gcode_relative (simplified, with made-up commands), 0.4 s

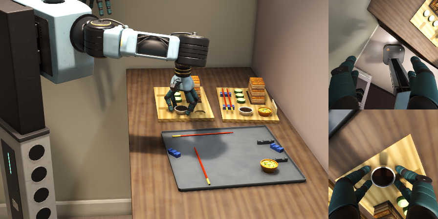R 428 -217 35, 0 0 -100, -40 92 0, 52, tips 19 -34 131, 19 34 131, -19 34 131, -19 -34 131. L 349 219 335, 0 0 -100, 0 -100 0, 112, tips 19 66 131, 19 -66 131, -19 -66 131, -19 66 131. Base. Camera -676 -1403 789, 59 69 -43, 76 -65 2

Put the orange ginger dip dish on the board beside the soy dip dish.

T1 G91 G1 X-1.0 Y-8.8 Z21.3 A0.0 B0.0 C0.2 S52.8
T1 M100 (index) 0.0 1.0 -0.1
T1 M100 (ring) 0.0 -1.0 0.0
